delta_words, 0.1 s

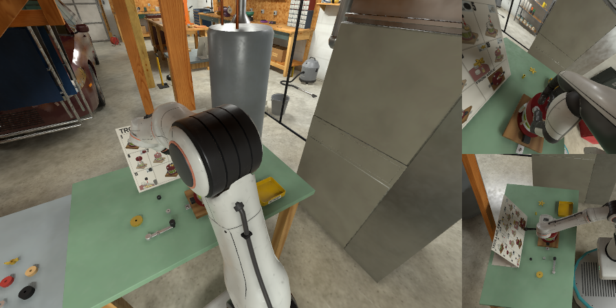R -139 580 588, 2 100 2, 89 -3 45, 7, tips 24 47 154, 25 87 157, 9 63 97, -14 59 87, -31 57 78. Base. Camera 722, 0 63 77, 100 0 0

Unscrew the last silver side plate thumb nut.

R left 2 down 2 near 1 tipnear 1 cw 27t499500500i500500500m500500503r500500503l501499506 B500500500
